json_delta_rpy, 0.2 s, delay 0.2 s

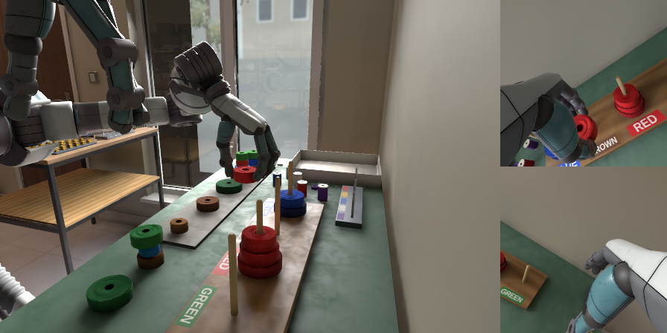R 785 -230 1213, 0 0 -100, 100 0 0, 119, tips 21 -14 152, 30 130 154, 6 130 155. L 812 174 1028, -1 0 -100, -100 1 1, 48, tips 22 -23 153, 30 -89 154, 5 -92 155. Base. Camera 1054 -468 1246, -32 90 -29, 94 33 -1

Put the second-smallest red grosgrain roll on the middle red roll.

{"left": {"position": {"x": 22.8, "y": -39.0, "z": 5.8}, "rotation": {"roll": -0.4, "pitch": -0.1, "yaw": -1.7}, "grip": 0.27}}
